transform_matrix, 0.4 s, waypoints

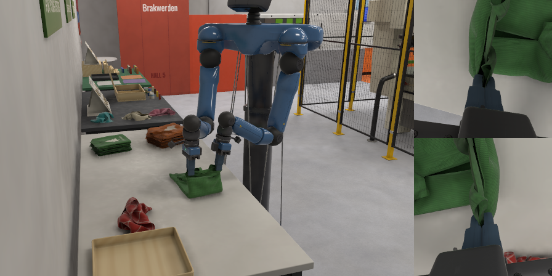R 557 -86 119, 6 -1 -100, 64 76 3, 5. L 455 2 120, 16 -10 -98, -64 -76 -3, 4. Base. Camera 1954 678 800, -85 -42 -31, -44 90 0
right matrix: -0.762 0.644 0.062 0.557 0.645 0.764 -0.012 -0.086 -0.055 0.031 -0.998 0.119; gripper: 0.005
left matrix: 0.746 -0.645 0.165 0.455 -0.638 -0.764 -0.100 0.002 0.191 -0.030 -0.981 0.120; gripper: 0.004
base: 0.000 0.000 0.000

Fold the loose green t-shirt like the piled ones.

right matrix: -0.762 0.645 0.062 0.556 0.645 0.764 -0.013 -0.087 -0.055 0.030 -0.998 0.119; gripper: 0.000
left matrix: 0.746 -0.645 0.168 0.454 -0.638 -0.764 -0.098 0.002 0.191 -0.034 -0.981 0.121; gripper: 0.001
base: -0.051 -0.061 0.001
